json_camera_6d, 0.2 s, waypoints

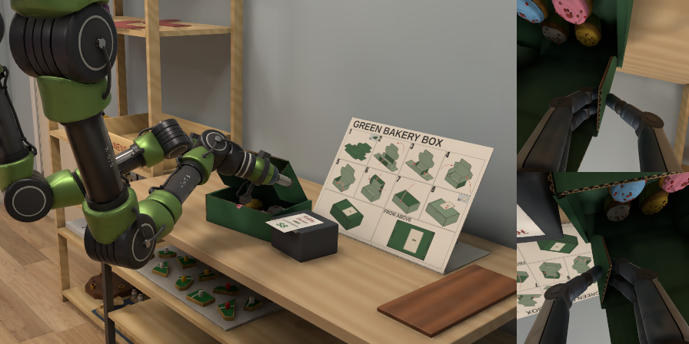R 58 20 1598, 49 20 85, -79 -30 53, 0, tips 0 -8 144, 12 8 147, -12 5 144. L -80 -24 1730, 76 28 59, -58 -11 80, 0, tips 0 11 144, 12 -4 144, -12 -5 143. Base. Camera 614, 1 -96 -28
{"right": {"position": [0.058, 0.020, 1.598], "rotation": [-0.365, 0.931, -0.010, -0.789, -0.303, 0.534], "gripper": 0.000, "thumb": [0.000, -0.008, 0.144], "index": [0.012, 0.008, 0.147], "middle": [-0.012, 0.005, 0.144]}, "left": {"position": [-0.080, -0.024, 1.730], "rotation": [-0.290, 0.954, -0.076, -0.583, -0.113, 0.804], "gripper": 0.000, "thumb": [0.000, 0.011, 0.144], "index": [0.012, -0.004, 0.144], "middle": [-0.012, -0.005, 0.143]}, "base": [0.000, 0.000, 0.000]}

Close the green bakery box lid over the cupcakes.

{"right": {"position": [0.048, 0.050, 1.593], "rotation": [-0.189, 0.968, 0.165, -0.824, -0.247, 0.509], "gripper": 0.000, "thumb": [0.000, 0.014, 0.132], "index": [0.012, -0.018, 0.131], "middle": [-0.012, 0.001, 0.142]}, "left": {"position": [-0.094, 0.008, 1.729], "rotation": [-0.132, 0.985, 0.108, -0.550, -0.163, 0.819], "gripper": 0.000, "thumb": [0.000, -0.012, 0.132], "index": [0.012, 0.012, 0.135], "middle": [-0.012, 0.003, 0.139]}, "base": [0.000, 0.000, 0.000]}
